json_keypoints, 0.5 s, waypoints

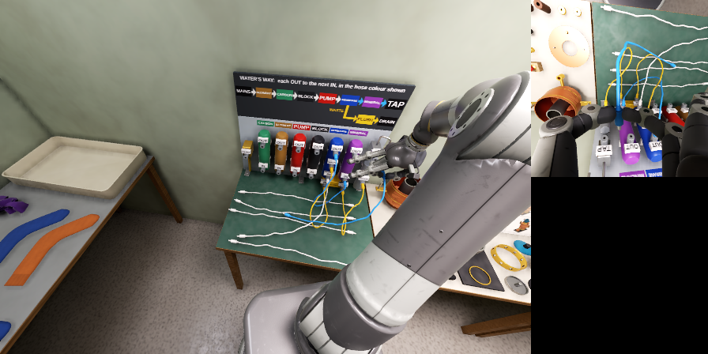R 481 -359 1126, 17 7 -98, 30 95 12, 7, tips 0 -17 158, 30 121 160, 0 13 160, -30 126 155. Base. Head -8 48. Camera 18 146 1711, 66 -9 -74, -14 -99 0
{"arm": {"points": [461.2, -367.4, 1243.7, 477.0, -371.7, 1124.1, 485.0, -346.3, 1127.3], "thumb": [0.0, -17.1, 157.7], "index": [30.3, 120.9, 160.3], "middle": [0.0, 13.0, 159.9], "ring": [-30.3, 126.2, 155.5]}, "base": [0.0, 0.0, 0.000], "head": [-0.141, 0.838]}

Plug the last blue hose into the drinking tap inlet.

{"arm": {"points": [535.3, -438.7, 1184.7, 547.9, -425.2, 1065.7, 554.0, -406.7, 1070.2], "thumb": [0.0, -7.8, 152.3], "index": [30.3, 126.1, 155.1], "middle": [0.0, -2.2, 151.3], "ring": [-30.3, 126.7, 155.5]}, "base": [0.1, 0.0, 0.000]}
